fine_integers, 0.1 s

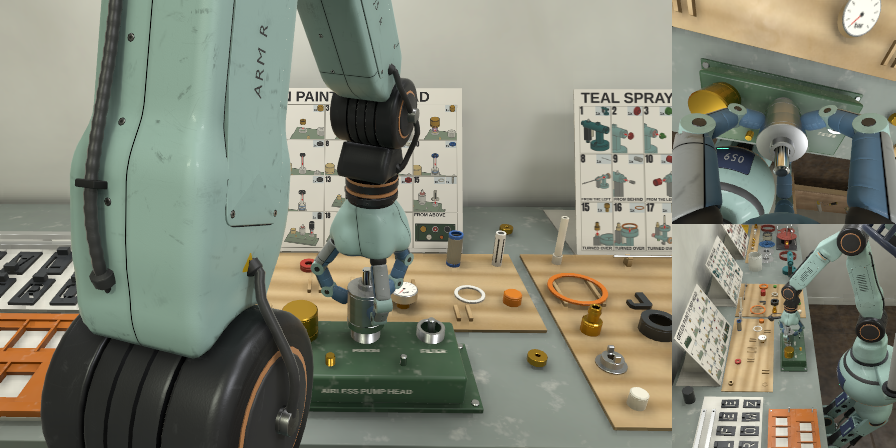R 309 -121 90, 1 0 -100, -30 -95 -1, 41, tips 0 -31 133, 24 14 132, -23 14 132. Base. Camera -276 -92 501, 89 2 -45, 2 -100 0
30902,-12119,9005,-30983,4838,-100,4125,0,-3064,13298,2445,1365,13223,-2331,1407,13200,0,0,0

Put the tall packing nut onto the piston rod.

30680,-12106,8955,-29166,11565,-113,2655,0,-2123,12875,1220,837,12699,-1157,772,12627,-3,-3,0
